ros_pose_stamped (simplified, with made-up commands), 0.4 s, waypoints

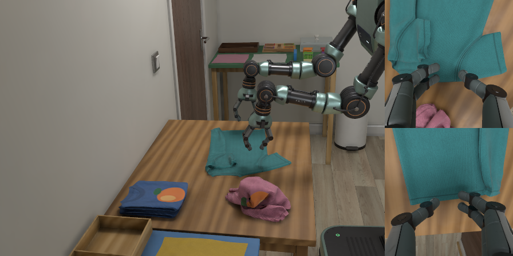R 596 -151 77, 14 8 -99, 99 2 14, 32, tips 0 -25 145, 12 24 147, -12 24 146. L 544 175 91, 17 -8 -98, -97 -21 -15, 32, tips 0 25 145, 12 -24 147, -12 -24 147. Base. Camera 533 1762 861, 15 -91 -39, -99 -13 -7
right_pose: {position: {x: 0.5960, y: -0.1507, z: 0.0769}, orientation: {x: 0.694, y: 0.715, z: 0.079, w: 0.022}}
right_gripper: {position: 0.0317}
right_thumb: {thumb_x: 0.0000, thumb_y: -0.0250, thumb_z: 0.1454}
right_index: {index_x: 0.0115, index_y: 0.0241, index_z: 0.1466}
right_middle: {middle_x: -0.0115, middle_y: 0.0236, middle_z: 0.1465}
left_pose: {position: {x: 0.5437, y: 0.1749, z: 0.0912}, orientation: {x: -0.771, y: 0.630, z: -0.092, w: 0.025}}
left_gripper: {position: 0.0323}
left_thumb: {thumb_x: 0.0000, thumb_y: 0.0254, thumb_z: 0.1455}
left_index: {index_x: 0.0115, index_y: -0.0239, index_z: 0.1466}
left_middle: {middle_x: -0.0115, middle_y: -0.0240, middle_z: 0.1465}
base: {forward: 0.0000, left: 0.0000, turn_left: 0.000}

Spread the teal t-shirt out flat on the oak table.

right_pose: {position: {x: 0.5315, y: -0.1588, z: 0.0517}, orientation: {x: 0.693, y: 0.721, z: 0.012, w: -0.020}}
right_gripper: {position: 0.0323}
right_thumb: {thumb_x: 0.0000, thumb_y: -0.0249, thumb_z: 0.1454}
right_index: {index_x: 0.0115, index_y: 0.0243, index_z: 0.1466}
right_middle: {middle_x: -0.0115, middle_y: 0.0239, middle_z: 0.1465}
left_pose: {position: {x: 0.4380, y: 0.1578, z: 0.0515}, orientation: {x: -0.802, y: 0.594, z: -0.052, w: -0.049}}
left_gripper: {position: 0.0327}
left_thumb: {thumb_x: 0.0000, thumb_y: 0.0257, thumb_z: 0.1455}
left_index: {index_x: 0.0115, index_y: -0.0238, index_z: 0.1465}
left_middle: {middle_x: -0.0115, middle_y: -0.0241, middle_z: 0.1465}
base: {forward: -0.0001, left: 0.0000, turn_left: 0.000}
